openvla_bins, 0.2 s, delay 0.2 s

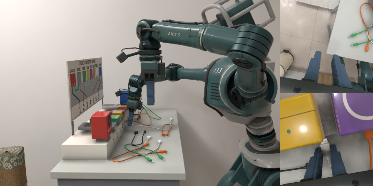R -49 148 1459, -16 97 15, 10 -14 99, 16. L 33 22 895, 3 99 14, 9 -15 99, 22. Base. Camera 392, -3 -99 -14

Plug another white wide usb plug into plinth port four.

124 128 128 128 128 128 0 128 128 128 128 128 128 50 128 128 128
